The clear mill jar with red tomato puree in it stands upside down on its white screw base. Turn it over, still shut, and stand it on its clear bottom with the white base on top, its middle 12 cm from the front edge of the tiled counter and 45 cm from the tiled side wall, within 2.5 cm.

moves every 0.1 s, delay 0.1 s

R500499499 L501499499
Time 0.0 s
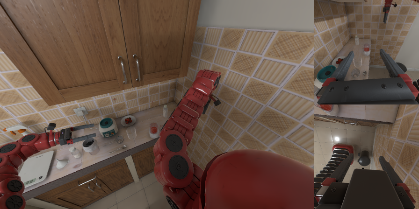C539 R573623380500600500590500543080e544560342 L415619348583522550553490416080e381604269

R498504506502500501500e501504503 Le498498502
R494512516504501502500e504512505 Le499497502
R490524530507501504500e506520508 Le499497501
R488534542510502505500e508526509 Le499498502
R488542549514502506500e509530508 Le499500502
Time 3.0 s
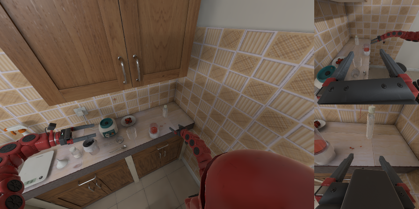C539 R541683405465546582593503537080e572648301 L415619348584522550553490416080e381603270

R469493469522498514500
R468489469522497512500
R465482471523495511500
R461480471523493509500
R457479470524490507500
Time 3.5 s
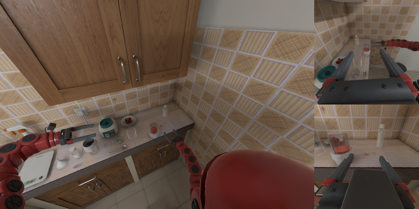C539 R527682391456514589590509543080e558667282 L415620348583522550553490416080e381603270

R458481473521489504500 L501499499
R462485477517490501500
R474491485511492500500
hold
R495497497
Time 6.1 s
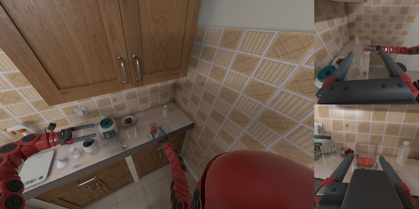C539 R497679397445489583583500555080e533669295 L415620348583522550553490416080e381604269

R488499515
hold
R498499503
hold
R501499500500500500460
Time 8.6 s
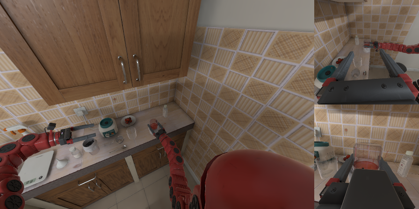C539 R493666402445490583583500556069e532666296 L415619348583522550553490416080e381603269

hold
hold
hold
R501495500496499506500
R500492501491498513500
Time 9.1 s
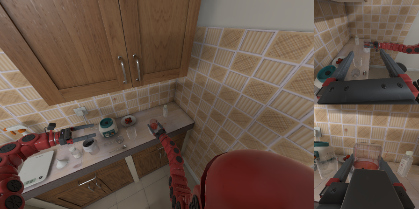C539 R493666402445490583583500556069e532666296 L415619348583522550553490416080e381603269

R499490502484497521500
R498491504480497526500
R497492506476496532500
R495494507472496537500
R495497509468496541500
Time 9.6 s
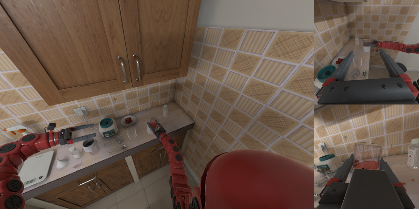C539 R492663404444493582573542554069e533665298 L415619348583522550553490416080e381603269

R494499509466496544500e504495513
R493500510463497546500e503495515
R492501511461497548500e502494516
R492502512460498550500e500494517
R493505512459498551500e499494517
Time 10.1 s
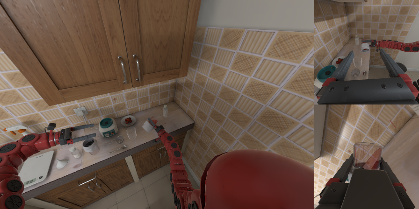C539 R489664409442498582523595519069e534663304 L415619348583522550553490416080e381603269

R493509512459499551500e498494517
R493511512459500550500
R493512511459501548500
R494511511461501546500
R494514509463501544500
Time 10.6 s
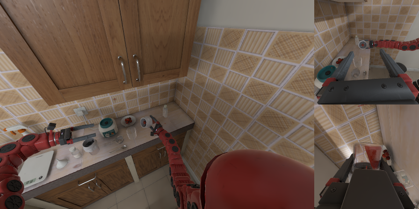C539 R485668414441504581454581463069e533661310 L415619348583522550553490416080e381603269

R495517508465502541500
R495518507468502537500
R496519506472502532500
R497521504477502526500
R499522502481502521500
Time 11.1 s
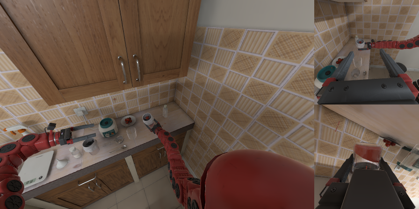C539 R483675418440508579424526440069e532659315 L415619348583522550553490416080e381603269

R499523500488501513500
R500522499
R500519499
R500516498
R502511499
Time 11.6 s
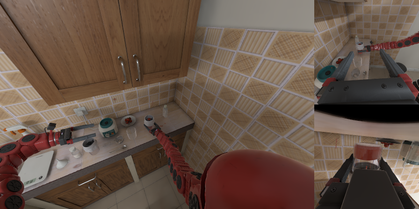C539 R482685418439509579421500439069e533658319 L415619348583522550553490416080e381603269

R502506500
hold
R501500499
hold
hold
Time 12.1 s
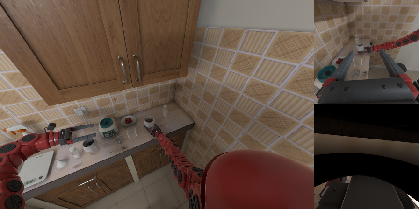C539 R482689419439510579421500439069e534657322 L415619348583522550553490416080e381603269

hold
hold
R500497498
R500497497
hold
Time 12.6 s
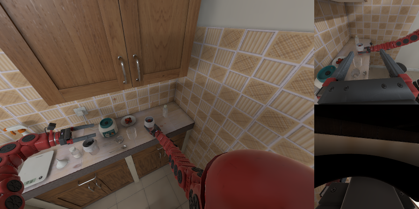C539 R482689419439510579421500439069e534657322 L415619348583522550553490416080e381603269

hold
hold
R501497499
hold
R501498499500500500510
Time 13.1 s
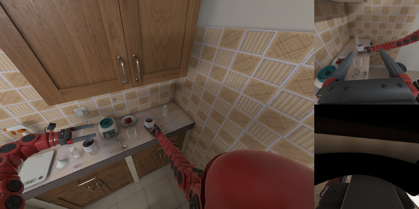C539 R482689418439510579421501439069e534657322 L415619348583522550553490416080e381603269

R501498498
hold
hold
R502498497
R508497489
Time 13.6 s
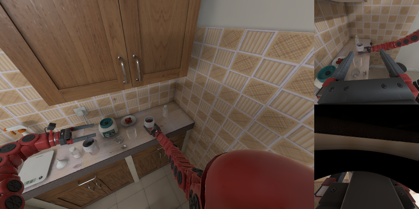C539 R482689418439510579421501439079e534657322 L415619348583522550553490416080e381603269

R516496479
R527494467500500501500
R534494457499500500500
R533490455496500498500
R530486460493500495500e528508456
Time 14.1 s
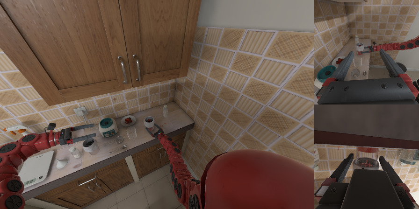C539 R489688410439511579421500439079e536664308 L415619348584522550553490416080e381603269

R524480465491500493500e531498467
R519472470489499491500e532487478
R516470475489500491500
R512477485492501494500
hold
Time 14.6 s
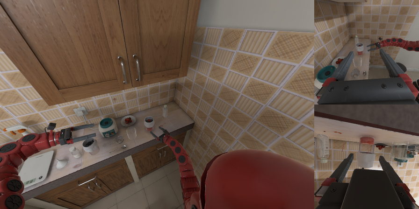C539 R500680395442530576421500439079e548663294 L415619348584522550553490416080e381603270

hold
hold
R501499499500499500500
hold
hold
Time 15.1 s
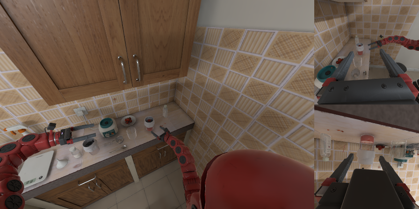C539 R501678393443534575421500439079e550661293 L415619348583522550553490416080e381603269

hold
hold
hold
hold
hold
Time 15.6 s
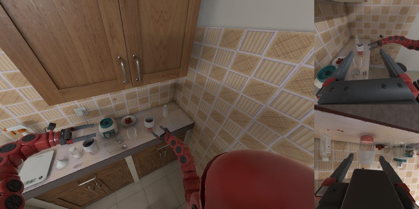C539 R501678393442534574421500439079e550661294 L415619348583522550553490416080e381603269

hold
hold
hold
hold
hold
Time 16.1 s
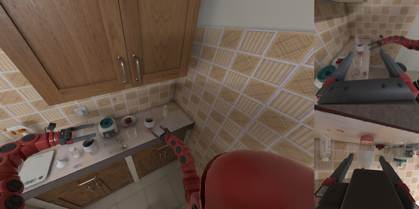C539 R501678393442534574421500439079e550661294 L415619348583522550553490416080e381603270

hold
hold
hold
hold
hold
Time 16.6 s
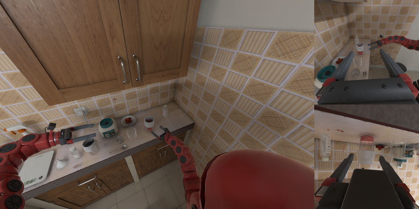C539 R501678393442534574421500439079e550661294 L415619348583522550553490416080e381603269

done
